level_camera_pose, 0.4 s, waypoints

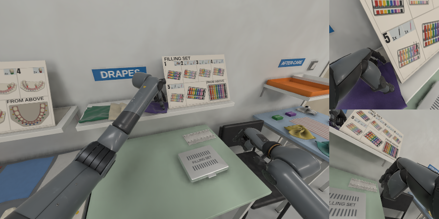R 344 412 426, -20 80 56, 3 -57 82, 0, tips 24 43 81, 23 47 124, 6 44 75, -13 40 67. L -9 325 640, 40 92 3, 1 3 -100, 50, tips 17 0 123, 27 -89 125, 6 -44 75, -13 -40 67. Base. Head 0 30. Camera 1453, 0 50 87, 100 0 0
R586603357480580556503443582000t500500500i500500500m500500500r500500500 L498581410540592503501503400050t500500500i500500500m500500500r500500500 B500500500 E500500

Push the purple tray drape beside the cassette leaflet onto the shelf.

Rt500501500i500501500r500500501 L497582411541591504498505400045t500493501i500501500
